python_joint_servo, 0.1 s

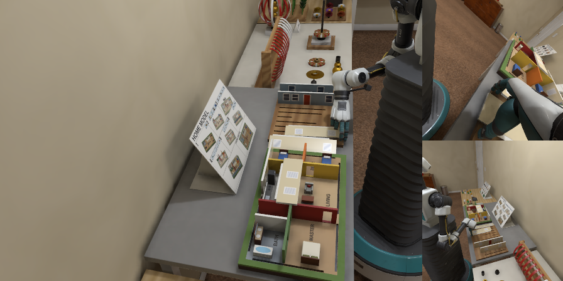R joints -26 10 126 34 -71 -44, 263 -182 34, 0 0 -100, 67 74 0, 88, tips 15 -5 124, 24 98 126, 6 98 126, -10 40 66, -21 39 59. Torso joints 449. Base. Camera 1279 723 1078, -31 -72 -62, -87 48 -12
arm.servo_j([-0.461, 0.175, 2.200, 0.596, -1.248, -0.765])
arm.gripper.move(0.088)
arm.move_thumb(0.015, -0.005, 0.124)
arm.move_index(0.024, 0.098, 0.126)
arm.move_middle(0.006, 0.098, 0.126)
arm.move_ring(-0.010, 0.040, 0.066)
arm.move_little(-0.021, 0.039, 0.059)
torso.move(0.449)
base.move(0.000, 0.000, 0.000)

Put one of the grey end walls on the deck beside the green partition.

arm.servo_j([-0.460, 0.172, 2.188, 0.596, -1.239, -0.773])
arm.move_index(0.024, 0.099, 0.126)
arm.move_middle(0.006, 0.097, 0.125)
